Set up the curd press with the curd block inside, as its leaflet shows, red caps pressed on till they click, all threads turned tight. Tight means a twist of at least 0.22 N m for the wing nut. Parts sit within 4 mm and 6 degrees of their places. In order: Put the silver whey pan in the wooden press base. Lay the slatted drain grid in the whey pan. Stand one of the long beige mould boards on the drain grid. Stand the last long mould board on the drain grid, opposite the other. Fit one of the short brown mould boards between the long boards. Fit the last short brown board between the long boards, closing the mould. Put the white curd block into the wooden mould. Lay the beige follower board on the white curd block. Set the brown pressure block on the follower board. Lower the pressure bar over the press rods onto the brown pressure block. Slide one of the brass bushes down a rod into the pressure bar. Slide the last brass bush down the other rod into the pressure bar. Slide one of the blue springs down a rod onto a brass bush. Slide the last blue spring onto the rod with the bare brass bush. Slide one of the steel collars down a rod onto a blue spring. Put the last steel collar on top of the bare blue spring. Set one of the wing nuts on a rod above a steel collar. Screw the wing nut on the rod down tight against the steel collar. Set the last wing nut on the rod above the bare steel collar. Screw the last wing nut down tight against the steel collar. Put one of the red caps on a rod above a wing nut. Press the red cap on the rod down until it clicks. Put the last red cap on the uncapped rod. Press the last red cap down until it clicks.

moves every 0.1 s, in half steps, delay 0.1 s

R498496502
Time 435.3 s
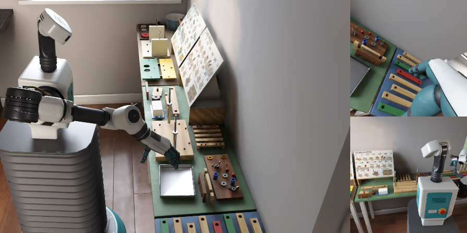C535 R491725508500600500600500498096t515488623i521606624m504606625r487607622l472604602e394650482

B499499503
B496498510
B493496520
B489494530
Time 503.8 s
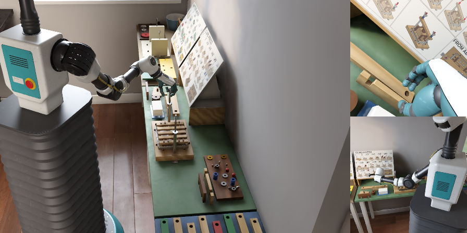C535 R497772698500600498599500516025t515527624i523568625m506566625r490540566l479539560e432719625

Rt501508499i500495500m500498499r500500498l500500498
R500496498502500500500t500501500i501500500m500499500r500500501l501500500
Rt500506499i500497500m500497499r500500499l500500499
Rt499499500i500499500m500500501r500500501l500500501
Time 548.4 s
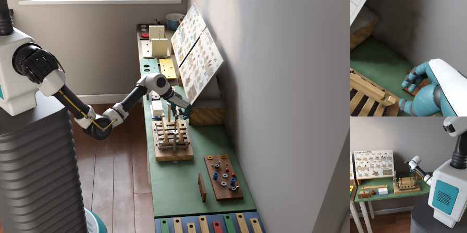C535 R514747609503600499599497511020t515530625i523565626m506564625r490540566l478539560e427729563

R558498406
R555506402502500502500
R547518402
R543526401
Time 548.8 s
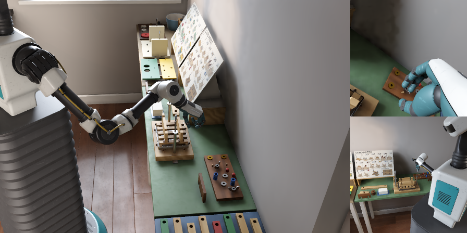C535 R527747590502600500599498512020t515530625i523565626m506564625r490540566l478539560e437722545

R537534401500500500500
R531540400
R523546402
R515552403500502500500
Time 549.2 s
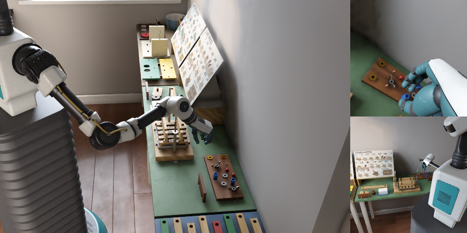C535 R535754571501600500599499512020t515530625i523565626m506564625r490540566l478539560e439714529

R508556407500502502500
R500560412
R490560420
R483552433
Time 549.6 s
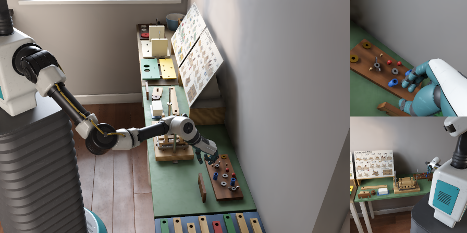C535 R538765552500600500599500511020t515530625i523565626m506564625r490540566l478539560e438710519

R483538453500500500500
R486520475
hold
R496500498
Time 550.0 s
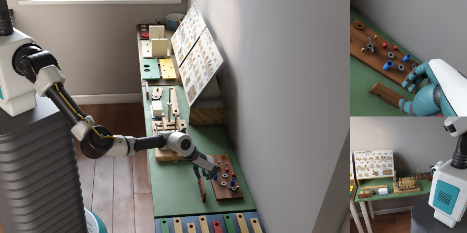C535 R535774541500600501599500511020t515530625i523565626m506564625r490540566l478539560e435709514

hold
hold
R498508502
R500522502
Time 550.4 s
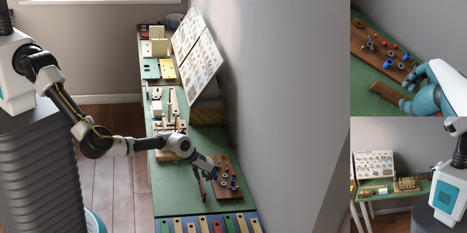C535 R535775541500600500599500511020t515530625i523565626m506564625r490540566l478539560e435709514

R500528504
R498526504
R496522502
R496520502
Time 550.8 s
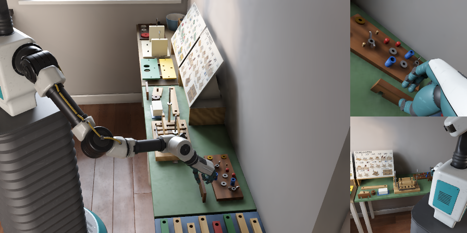C535 R536780541500600500599500511020t515530625i523565626m506564625r490540566l478539560e435712518

hold
R498502502
hold
hold
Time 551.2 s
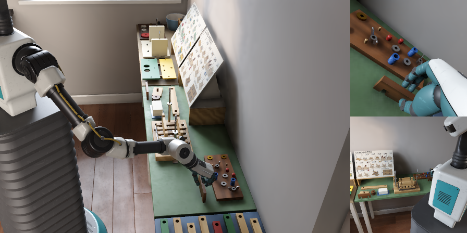C535 R536783541500600500599500511020t515530625i523565626m506564625r490540566l478539560e435714521

hold
Rt500506500i500494500m500495500
hold
Rt500506500i500493500m500495500
Rt500506500i500493500m500495500
Rt500501499i500498499m500497500
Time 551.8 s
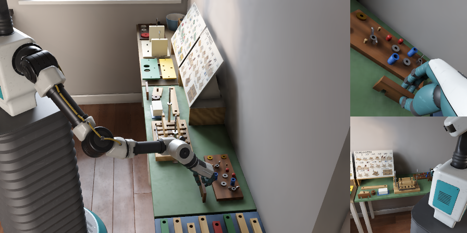C535 R536783541500600500599500511010t515534625i524559626m506559625r490540566l478539560e435714521

Rt501506498i500497498m500498499l500500499
Rt501511496i499496498m500497498r500500498l501500497
Rt501513496r500500497
Ri499494498m500496498
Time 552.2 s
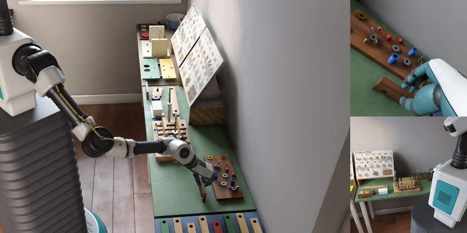C535 R536783541500600500599500511009t515535625i524558625m506558625r490540565l479539559e435714521

Rr500500497l501501497
Rr500500497
hold
Rt502511497r500500497l500500498
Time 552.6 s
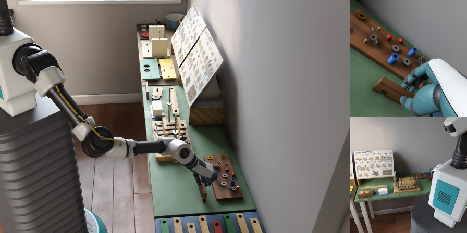C535 R536783541500600500599500511008t515536624i524558625m507559625r490540562l479540555e435714521

R498492502498498500500
R500476506498496500500m499495498r500501497l500500498
R505456516500492500500
R513442537500482500500
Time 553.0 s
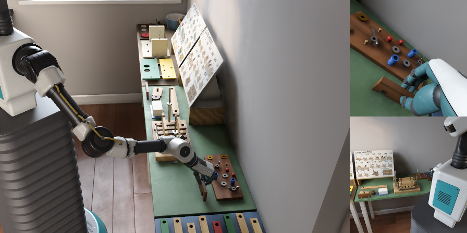C535 R536781542500600500599500513008t515536625i524558625m506559625r491540558l479540553e435714520

R518438561500470500500r499501499l500501499
R518436581500462500500
R510438588500460500500
R500440592502460500500r500501499l500501499
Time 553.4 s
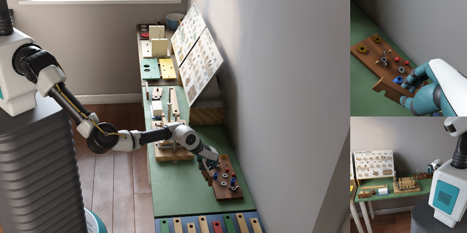C535 R539769554500600500594500533008t515536625i524558625m506559625r490541557l479541552e439711522

R494440593502462500500
R489444595500460500500
R485448595500460500500
R479452598500460500500
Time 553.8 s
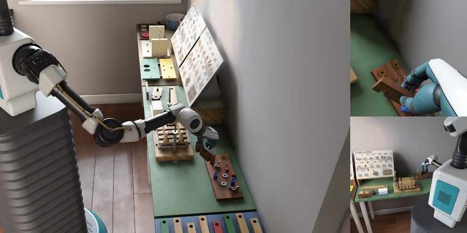C535 R538759573500600500582500557008t515536625i524558625m506559625r490542556l478542551e443710529

R475454598500460500500
R469458596500460502500
R467462597500460502500
R463466597502460500500
